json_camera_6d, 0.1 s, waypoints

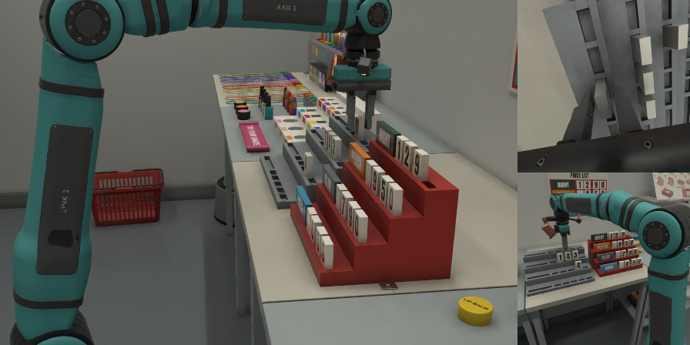R 213 -104 1232, 1 95 31, -99 4 -10, 26. Camera 432, -1 -95 -31
{"arm": {"position": [0.213, -0.104, 1.232], "rotation": [0.107, 0.307, -0.946, -0.994, 0.040, -0.100], "gripper": 0.026}}

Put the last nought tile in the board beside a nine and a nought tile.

{"arm": {"position": [0.214, -0.106, 1.232], "rotation": [0.105, 0.306, -0.946, -0.994, 0.040, -0.097], "gripper": 0.000}}
